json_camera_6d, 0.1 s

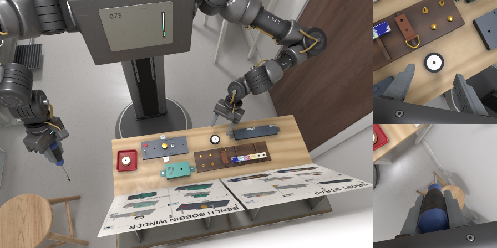R -419 98 774, -4 72 69, -20 67 -71, 29. L 145 17 1026, -26 72 64, -86 -47 18, 62. Base. Camera 1002, 5 -44 -90
{"right": {"position": [-0.419, 0.098, 0.774], "rotation": [0.979, 0.165, -0.120, -0.200, 0.673, -0.712], "gripper": 0.029}, "left": {"position": [0.145, 0.017, 1.026], "rotation": [-0.433, 0.510, -0.743, -0.863, -0.472, 0.179], "gripper": 0.062}, "base": [0.000, 0.000, 0.000]}

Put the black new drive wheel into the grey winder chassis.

{"right": {"position": [-0.419, 0.099, 0.774], "rotation": [0.979, 0.165, -0.120, -0.201, 0.673, -0.712], "gripper": 0.001}, "left": {"position": [0.146, 0.023, 1.039], "rotation": [-0.426, 0.514, -0.745, -0.868, -0.465, 0.175], "gripper": 0.062}, "base": [0.000, 0.000, 0.000]}
